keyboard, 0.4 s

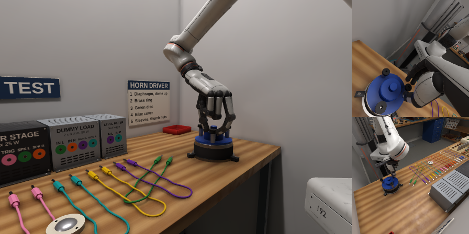R 125 125 633, 1 100 1, 76 0 -65, 32, tips 22 40 177, 34 93 178, 9 94 178, -14 57 93, -31 55 84. Base. Camera 1038, 0 14 99, 100 0 0

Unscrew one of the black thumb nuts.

> s1 e47
